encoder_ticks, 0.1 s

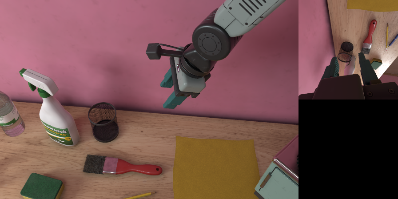R joints 64 13 -2 139 8 5 137, 158 -384 1051, 16 -35 -92, 54 82 -22, 46. Camera 476 -59 1583, -39 -50 -77, -78 63 0
2776,2199,2022,3633,2137,2106,3612,46

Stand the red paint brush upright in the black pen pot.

2803,2299,2113,3681,2154,1878,3683,46
